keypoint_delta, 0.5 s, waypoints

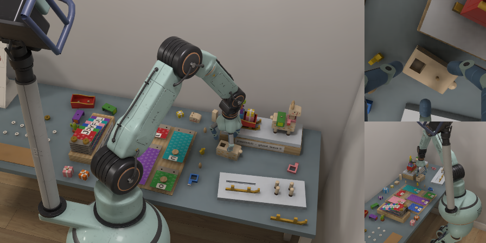R 168 1275 1207, 0 100 7, 93 3 -36, 69, tips 0 -42 146, 36 21 146, -37 21 146. Base. Camera 1354, 0 70 72, 100 1 0

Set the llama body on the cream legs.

R498550504501499505497501496t500500500i500500500m500500500 B500500500
